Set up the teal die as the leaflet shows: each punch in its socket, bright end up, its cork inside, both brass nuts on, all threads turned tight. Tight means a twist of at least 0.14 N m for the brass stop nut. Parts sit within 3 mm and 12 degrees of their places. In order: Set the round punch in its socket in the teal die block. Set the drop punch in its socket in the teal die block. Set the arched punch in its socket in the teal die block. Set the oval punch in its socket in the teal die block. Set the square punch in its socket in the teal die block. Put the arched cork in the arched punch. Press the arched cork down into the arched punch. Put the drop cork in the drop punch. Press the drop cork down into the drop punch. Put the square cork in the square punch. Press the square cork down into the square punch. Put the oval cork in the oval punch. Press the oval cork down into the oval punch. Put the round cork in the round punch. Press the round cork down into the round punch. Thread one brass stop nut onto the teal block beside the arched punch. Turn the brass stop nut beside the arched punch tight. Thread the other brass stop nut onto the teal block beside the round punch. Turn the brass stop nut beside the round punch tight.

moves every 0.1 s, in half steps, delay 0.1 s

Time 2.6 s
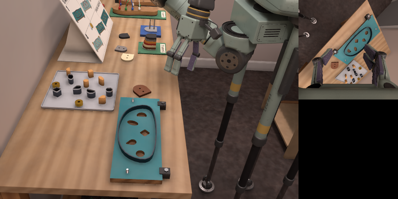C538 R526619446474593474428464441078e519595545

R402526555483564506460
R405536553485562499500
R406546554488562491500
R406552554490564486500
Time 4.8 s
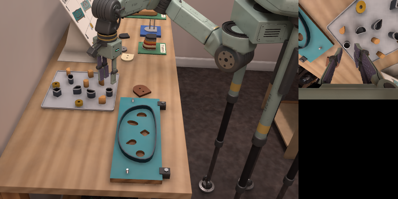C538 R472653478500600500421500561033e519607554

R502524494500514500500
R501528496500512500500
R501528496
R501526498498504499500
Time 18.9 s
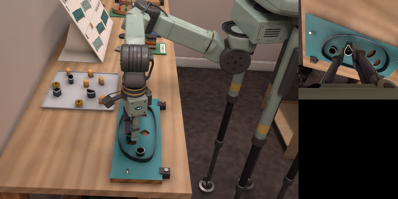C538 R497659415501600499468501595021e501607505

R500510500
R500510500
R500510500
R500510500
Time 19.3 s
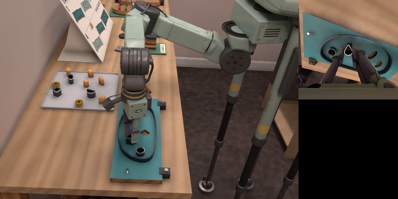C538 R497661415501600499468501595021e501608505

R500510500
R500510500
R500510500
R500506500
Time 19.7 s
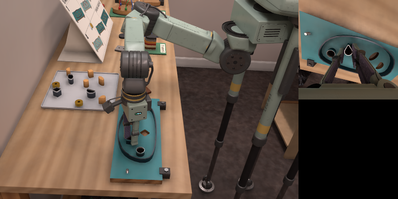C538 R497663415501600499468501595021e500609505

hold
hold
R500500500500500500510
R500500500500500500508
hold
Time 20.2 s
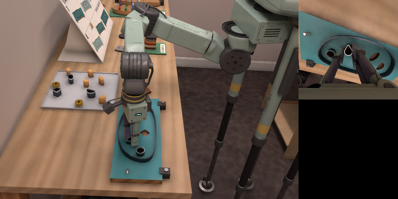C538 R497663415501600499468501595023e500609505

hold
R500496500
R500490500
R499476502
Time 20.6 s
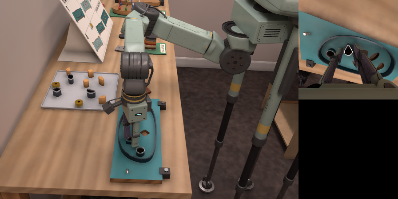C538 R497663415501600499468501595029e501608505

R495462507500502500500
R485454522500508500500
R471456542500516500500
R452468569500524500500
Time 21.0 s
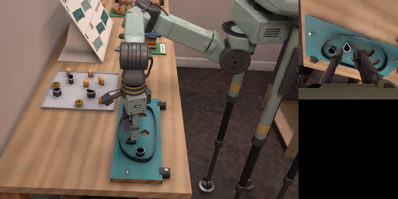C538 R495655418500600499471501596029e502604509

R435482593500530500500
R426492604500534500500
R421498611500538500500e519508584
R423500612500538500500e520510576
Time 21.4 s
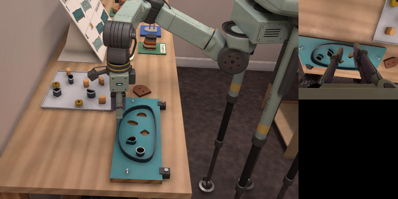C538 R483651435500600499491501600029e505603522

R420502613502538501500e523508569
R423502612502538501500
R428506603502534501500
R439514586502528501500
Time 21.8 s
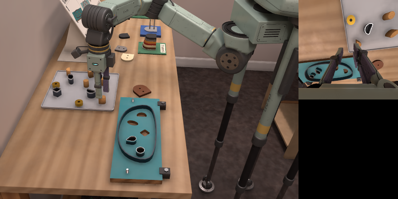C538 R465651461500600499522501598029e511606540

R454524564502522501500
R476528536500514500500
R490528515
R497520503
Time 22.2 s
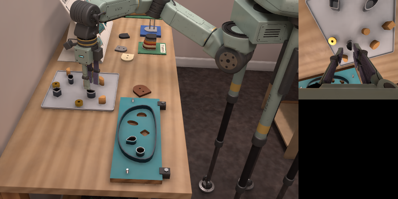C538 R456656473500600499535501594029e512608544

R500512500
R500506500
R500502500
hold
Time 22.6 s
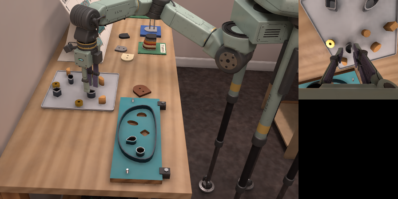C538 R456659473500600499535501594029e512609544

hold
hold
R501508498
R501516498
R500522500
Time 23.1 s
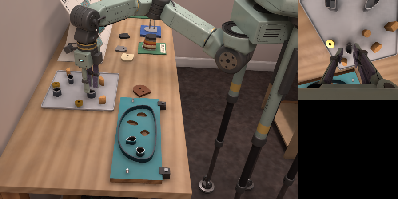C538 R456660473500600499535501594029e512610544

R500522500
R500516500
R500510500
hold
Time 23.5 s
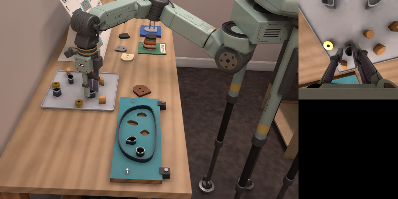C538 R456664473500600499535501594029e512611545

hold
hold
R500500500500500500485
hold
hold
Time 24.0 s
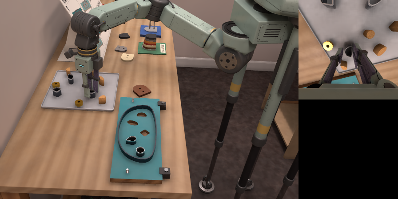C538 R456664473500600499535501594025e512611545

hold
hold
hold
R500496500500500500492
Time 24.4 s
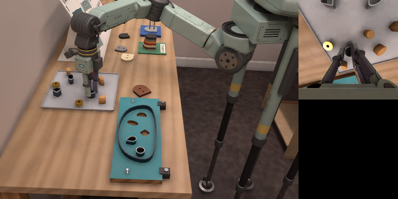C538 R456664473500600499535501594020e512611545

R500488500
R500476500
R500462500
R503456497502494501500
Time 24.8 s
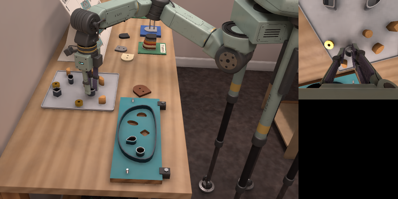C538 R456659473500600499535501594019e512609544

R510458495502482501500
R518468492500464500500
R527482487501442498500
R535494481501424498500
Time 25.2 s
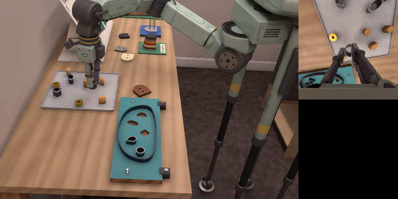C538 R460652472500600500510500599019e512607544

R542500475500410500500
R543500476500406500500
R543500476500406500500
R544500474501404498500
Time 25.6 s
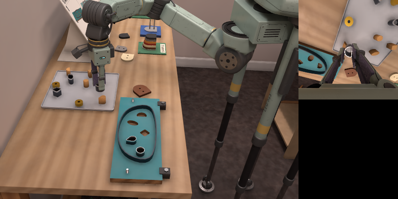C538 R469652466499600500446500584019e511610544

R546500475501402498500e497500497
R543500476501404498500e499496497
R543500476500404500500
R543500476500406500500e500498496
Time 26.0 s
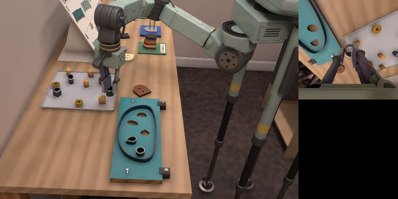C538 R478652461500600500404500528019e510611543

R543500476500404500500e500490494
R545498477501404498500e495502492
R545500477501404498500e493506491
R543502476501406498500e497494490
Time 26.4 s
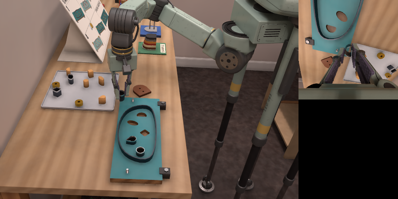C538 R488652456500600500409500459019e510611541

R543500476500404500500e494500489
R543500476500404500500e490506486
R543500476501404498500e495494485
R541502477501412498500e493496485
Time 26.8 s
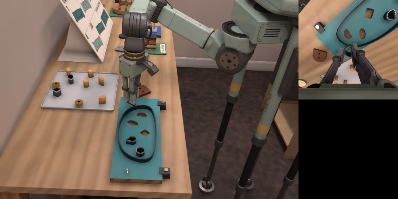C538 R497652451500600501457500410019e509610538

R535506481500426500500
R524512488500446500500
R513516494501470498500
R506516496499486497500
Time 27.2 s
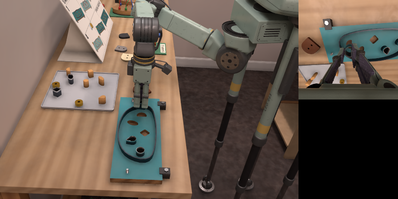C538 R503655448500600501497501400019e506613536

R503514499
R500510500
hold
hold
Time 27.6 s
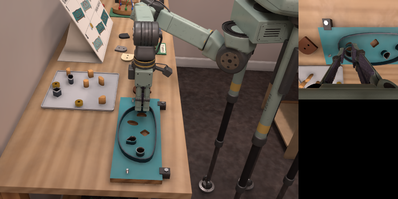C538 R503657448500600500499500400019e506614536

R500500500
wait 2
R500502500502500501500
R500506500
R501510498
R501510498502498501500
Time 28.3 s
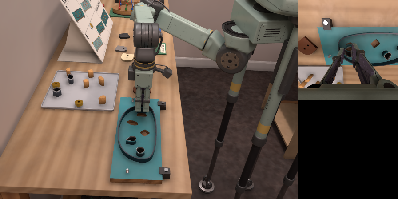C538 R503658447500600501499501400019e506614536

R501510498
R501510498
R500510500
R500510500
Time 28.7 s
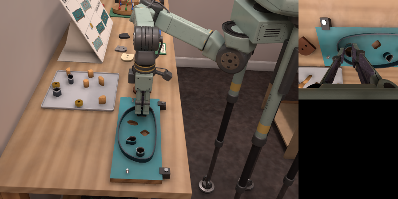C538 R503660447500600502500502400019e505615535

R500510500
R500510500
R500508500
R500508500
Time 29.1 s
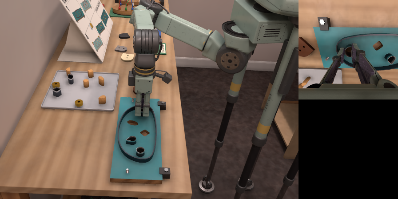C538 R503662447500600502500502400019e505616535

R500508500
hold
hold
R500502500500500500510
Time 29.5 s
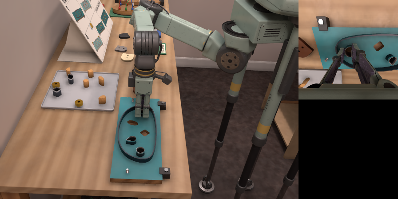C538 R503663447500600502500502400019e505617535

R500502500500500500506
hold
hold
R500498500
R500492500
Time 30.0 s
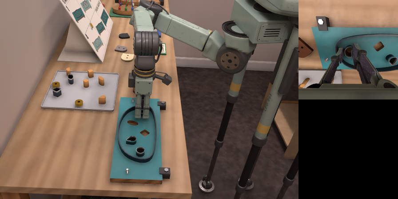C538 R503663447500600502500502400026e505617535

R499480502500502500500
R494464504499504502500
R486450510498506506500
R465448523494516510500
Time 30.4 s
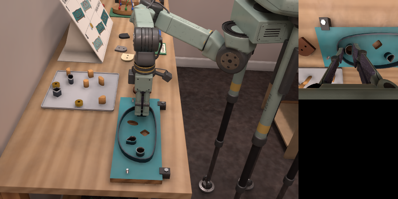C538 R502658448499600501498501400026e506613536

R440450539489528517500
R417466556484540524500
R397480568480550529500
R390492574482552525500
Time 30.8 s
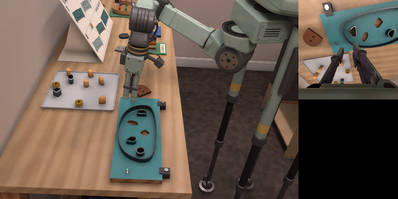C538 R491649455487599495479493402026e512611545

R390498574487552518500
R390502576488554508500
R389502577492554499500
R392502576494552489500
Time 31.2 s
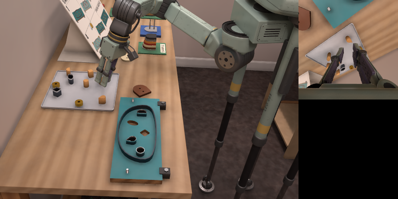C538 R465648473472596493442477422026e519614557

R392502576495552479500
R397510572499552470500
R407520565500548466500
R428532549502536473500
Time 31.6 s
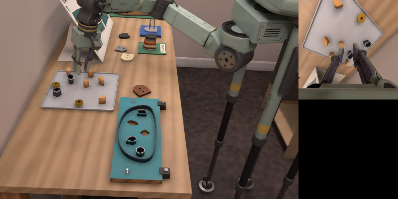C538 R443650489488599499414489450026e512613548

R454540532503524482500
R476538517502514490500
R492530505
R498518499
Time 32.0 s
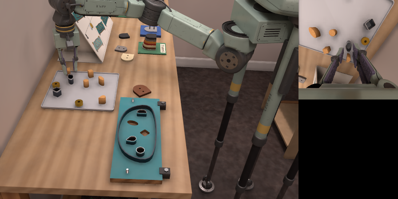C538 R434657496501600500407501464026e508617542

hold
hold
R500502500
hold
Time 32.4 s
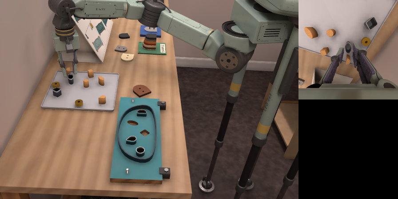C538 R434658496500600500407500464026e508617543

hold
R501502498500500500504
R501504498
R500510500
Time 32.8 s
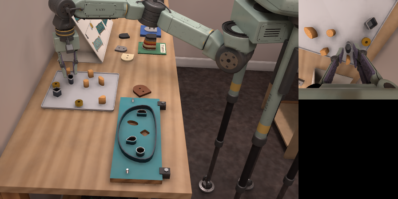C538 R434659496500600500407500464030e508617543

R500516500
R500518500
R500518500
R500514500
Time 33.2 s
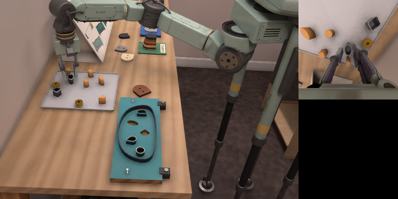C538 R434663496500600500407500464030e508619544

R500510500
hold
R500502500
hold
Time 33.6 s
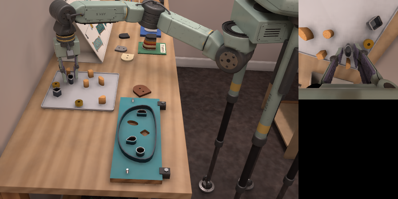C538 R434664496500600500407500464030e508620544

hold
R500500500500502500485
hold
R500500500500500500500
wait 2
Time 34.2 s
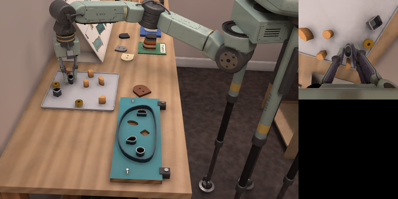C538 R434664496500600500406500465020e508620544

hold
R500494500500500500492
R500486500
R501470498
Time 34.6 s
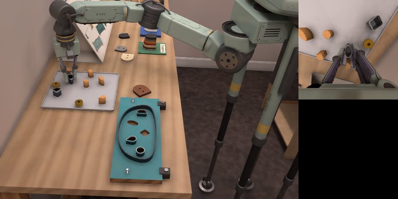C538 R434664496500600500406500465020e508620544

R501452498
R510440491500496504500
R524438477500490511500
R544448457498482521500
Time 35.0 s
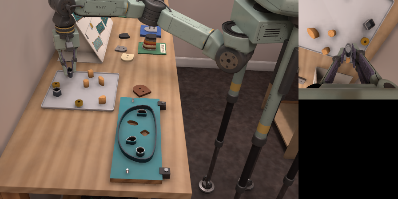C538 R435654495499600500407499464019e509615543

R565464437497474529500e535492550
R582480420498466533500
R589492412497464529500
R593500409498464521500
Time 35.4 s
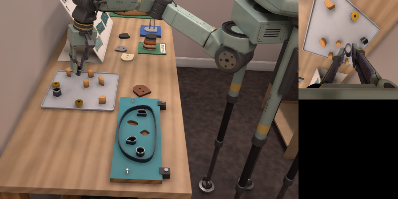C538 R450646480476597497419479445019e516611552

R595502408500462511500
R596500406503462499500
R597500404506462490500
R597502409509462482500
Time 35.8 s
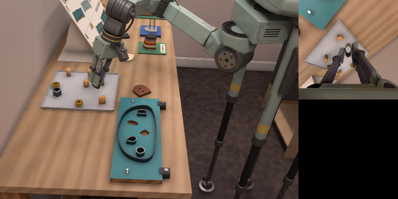C538 R470646460472596491439475425019e514609547

R597502409514462473500
R590508417516466470500
R577516427515470472500
R553528452510478478500
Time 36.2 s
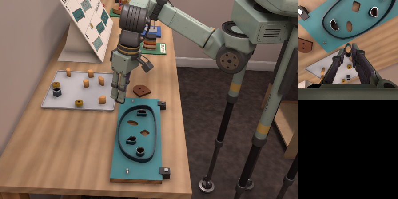C538 R488647444489599495455491411019e508607534

R532538472507486488500
R514540486502496494500
R504532495
R500522500
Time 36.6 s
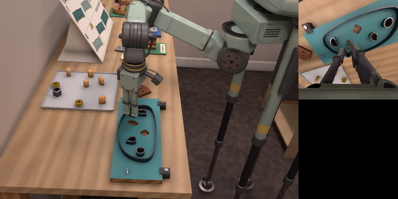C538 R496654437500600500465500406019e503610525

R499512502500500500500
hold
R500500500
hold
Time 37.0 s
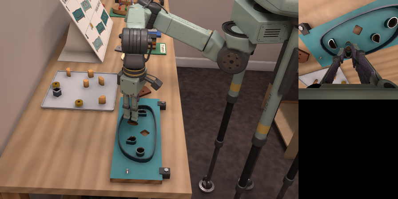C538 R496657436500600500465500406019e503612525

hold
R500502500
R500506500
R500510500
R500510500
R500510500
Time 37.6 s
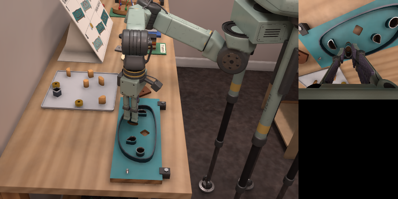C538 R496659436500600500465500406019e503612525

R500510500
R500510500
R500510500
R500510500
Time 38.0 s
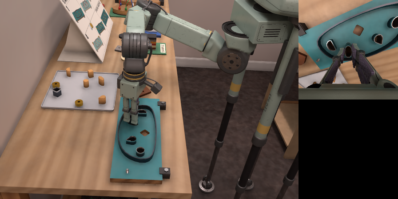C538 R496661436500600500465500406019e503613525

R500510500
R500510500
R500510500
R500506500
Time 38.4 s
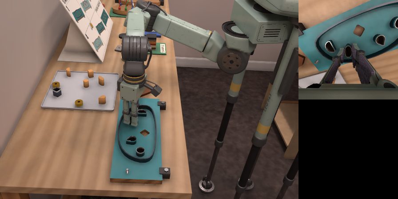C538 R496663436500600500465500406019e502614526

R500502500
hold
hold
R500502500500500500510
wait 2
